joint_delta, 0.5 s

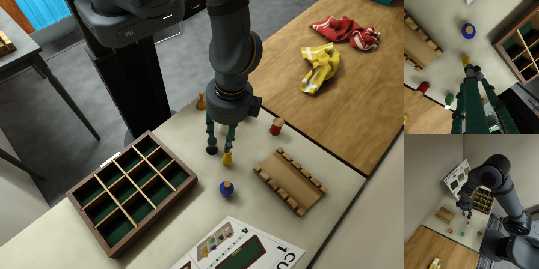R joints -15 16 40 120 -8 25 -14, 529 32 110, -2 -1 -100, 14 -99 0, 53. Torso joints 814. Base. Camera 780 -206 672, -45 30 -84, 59 80 -3

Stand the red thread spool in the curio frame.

R404446545395498557620500 B500500500
